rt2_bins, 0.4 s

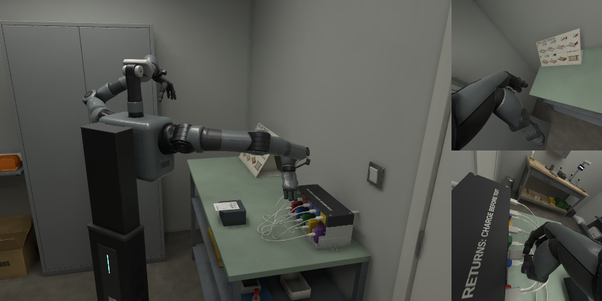R 420 -589 985, 11 -12 -99, -97 -24 -7, 0, tips 17 37 107, 24 51 109, 6 44 70, -13 41 62. L 521 208 1385, 0 0 -100, -100 0 0, 96, tips 17 13 122, 29 -106 123, 6 -107 125, -18 -107 121. Base. Camera -961 -962 1668, 84 45 -30, 47 -88 1

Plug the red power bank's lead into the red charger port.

0 132 124 128 128 128 128 255 128 128 128 128 128 128 128 128 128 128 128 128 128 128 128 128 128 128 0 128 128 128 128 128 128 128 128 128 128 128 128 128 128 128
